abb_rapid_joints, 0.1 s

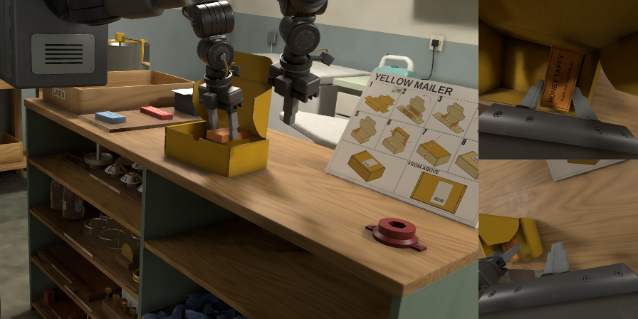R joints 107 45 -114 112 -56 1 -33, 541 -253 173, 22 25 -94, 18 -96 -22, 0. L joints 101 -14 -118 87 -65 -1 22, 507 -52 95, 25 6 -97, 19 -98 -1, 55. Torso joints 804. Base. Camera -338 -1216 454, 59 76 -29, 80 -59 8
T_ROB_R: MoveAbsJ [106.8,45.4,-113.9,111.8,-56.1,0.9,-32.8], vmax, fine, tool0;
T_ROB_R: g_MoveTo 0.0;
T_ROB_L: MoveAbsJ [100.7,-14.4,-118.5,87.0,-65.3,-1.4,22.4], vmax, fine, tool0;
T_ROB_L: g_MoveTo 55.2;
Set_torso [803.8];
Set_base [0.0,0.0,0.0];

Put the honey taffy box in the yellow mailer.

T_ROB_R: MoveAbsJ [106.7,45.4,-113.9,111.7,-56.0,0.9,-32.9], vmax, fine, tool0;
T_ROB_L: MoveAbsJ [94.5,-14.3,-118.8,83.4,-65.9,-6.4,19.7], vmax, fine, tool0;
T_ROB_L: g_MoveTo 52.5;
